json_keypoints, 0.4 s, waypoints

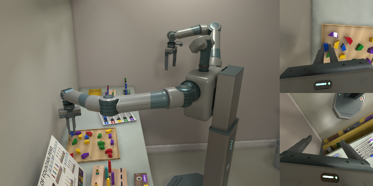R 469 -358 304, 0 0 -100, 0 100 0, 128. L 672 568 59, 0 0 -100, -57 -82 0, 19. Base. Camera -452 1459 886, 52 -77 -38, -83 -56 0
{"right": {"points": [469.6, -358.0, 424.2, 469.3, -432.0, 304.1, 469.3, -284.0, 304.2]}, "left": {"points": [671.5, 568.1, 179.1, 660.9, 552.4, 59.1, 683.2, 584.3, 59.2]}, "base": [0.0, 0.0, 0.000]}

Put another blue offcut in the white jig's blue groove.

{"right": {"points": [469.6, -358.4, 424.0, 469.4, -432.3, 304.0, 469.4, -284.3, 304.1]}, "left": {"points": [680.3, 519.6, 192.9, 678.2, 509.9, 72.9, 681.9, 529.6, 73.0]}, "base": [0.2, -0.3, -0.001]}
